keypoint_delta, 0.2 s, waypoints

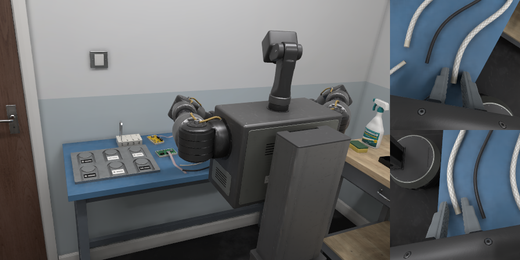R 507 795 1570, -43 85 -31, -59 0 81, 22. L 270 795 1477, 39 85 36, 67 0 -74, 22. Base. Camera 810, 3 39 92, 100 -6 0

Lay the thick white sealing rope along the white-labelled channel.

R500501500487500518513500483 L500502500485500516514500484 B500500500
